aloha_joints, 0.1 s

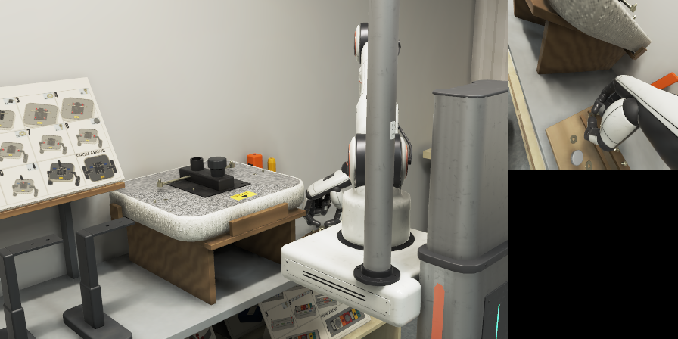R joints 51 43 106 46 54 -150, 486 -301 53, 3 2 -100, 82 58 3, 0, tips 25 50 155, 26 82 157, 9 63 93, -14 59 83, -30 58 75. Torso joints 542. Base. Camera -692 1026 748, 72 -64 -27, -67 -74 -3
[0.893, 0.751, 1.857, 0.802, 0.942, -2.618, 0.00, 0.025, 0.050, 0.155, 0.026, 0.082, 0.157, 0.009, 0.063, 0.093, -0.014, 0.059, 0.083, -0.030, 0.058, 0.075, 0.542, 0.000, 0.000, 0.000]

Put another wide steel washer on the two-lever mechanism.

[0.877, 0.650, 1.882, 0.733, 0.984, -2.530, 0.00, 0.025, 0.053, 0.154, 0.026, 0.079, 0.155, 0.009, 0.062, 0.096, -0.014, 0.059, 0.085, -0.030, 0.057, 0.077, 0.542, 0.000, 0.000, 0.000]
